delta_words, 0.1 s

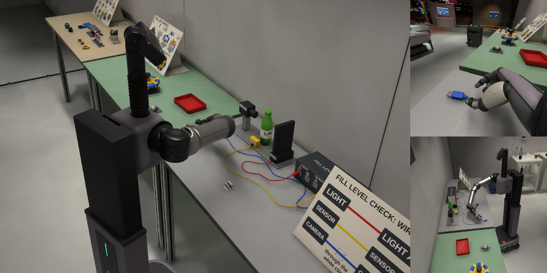R -100 1133 1749, -63 71 -31, -44 0 90, 17, tips 12 19 105, 13 59 105, 6 36 62, -9 34 55. Base. Camera 1176, 0 54 84, 100 -1 0

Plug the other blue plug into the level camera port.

R left 9 down 4 near 2 ccw 7 open 1t500500500i500500500m500500500r500500500 B500500500
